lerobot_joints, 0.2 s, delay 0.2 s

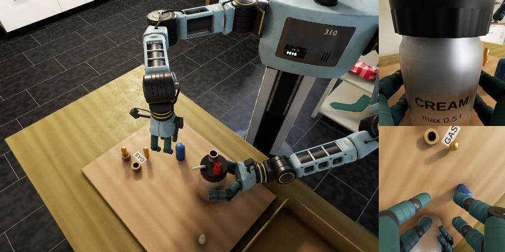R joints 90 59 -84 85 -90 96 22, 523 -348 171, 0 1 -100, -100 -8 0, 28, tips 19 -22 131, 19 22 131, -19 22 131, -19 -22 131. L joints 57 7 -91 64 -133 -12 -76, 553 -198 78, 42 -90 -10, -91 -42 1, 70, tips 18 42 131, 19 -44 131, -19 -45 131, -19 42 131. Torso joints 690. Base. Camera 913 -150 793, -59 -19 -78, -31 95 0
{"right_j1.pos": 90.0, "right_j2.pos": 58.9, "right_j3.pos": -83.7, "right_j4.pos": 85.2, "right_j5.pos": -90.4, "right_j6.pos": 95.9, "right_j7.pos": 21.6, "right_grip.pos": 25, "right_thumb_x.pos": 18.7, "right_thumb_y.pos": -21.8, "right_thumb_z.pos": 131.1, "right_index_x.pos": 18.6, "right_index_y.pos": 22.1, "right_index_z.pos": 131.2, "right_middle_x.pos": -18.6, "right_middle_y.pos": 21.6, "right_middle_z.pos": 131.0, "right_ring_x.pos": -18.6, "right_ring_y.pos": -21.5, "right_ring_z.pos": 131.1, "left_j1.pos": 57.0, "left_j2.pos": 7.0, "left_j3.pos": -90.7, "left_j4.pos": 64.0, "left_j5.pos": -133.2, "left_j6.pos": -12.5, "left_j7.pos": -75.6, "left_grip.pos": 63, "left_thumb_x.pos": 18.2, "left_thumb_y.pos": 41.9, "left_thumb_z.pos": 130.8, "left_index_x.pos": 18.6, "left_index_y.pos": -44.2, "left_index_z.pos": 130.9, "left_middle_x.pos": -18.6, "left_middle_y.pos": -44.9, "left_middle_z.pos": 131.1, "left_ring_x.pos": -18.6, "left_ring_y.pos": 42.5, "left_ring_z.pos": 130.5, "t1.pos": 689.9, "forward.pos": 0.0, "left.pos": 0.0, "turn_left.pos": 0.0}

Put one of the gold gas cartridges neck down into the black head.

{"right_j1.pos": 83.4, "right_j2.pos": 68.0, "right_j3.pos": -85.5, "right_j4.pos": 85.9, "right_j5.pos": -92.6, "right_j6.pos": 87.9, "right_j7.pos": 2.2, "right_grip.pos": 25, "right_thumb_x.pos": 18.7, "right_thumb_y.pos": -21.9, "right_thumb_z.pos": 131.5, "right_index_x.pos": 18.6, "right_index_y.pos": 22.1, "right_index_z.pos": 131.2, "right_middle_x.pos": -18.6, "right_middle_y.pos": 22.0, "right_middle_z.pos": 131.1, "right_ring_x.pos": -18.6, "right_ring_y.pos": -21.9, "right_ring_z.pos": 131.2, "left_j1.pos": 57.0, "left_j2.pos": 7.0, "left_j3.pos": -90.8, "left_j4.pos": 63.9, "left_j5.pos": -133.2, "left_j6.pos": -12.6, "left_j7.pos": -75.5, "left_grip.pos": 50, "left_thumb_x.pos": 17.7, "left_thumb_y.pos": 13.6, "left_thumb_z.pos": 126.6, "left_index_x.pos": 19.6, "left_index_y.pos": -0.2, "left_index_z.pos": 119.9, "left_middle_x.pos": -17.6, "left_middle_y.pos": -1.9, "left_middle_z.pos": 121.1, "left_ring_x.pos": -17.6, "left_ring_y.pos": 0.5, "left_ring_z.pos": 118.5, "t1.pos": 690.0, "forward.pos": 0.0, "left.pos": -0.1, "turn_left.pos": 0.0}
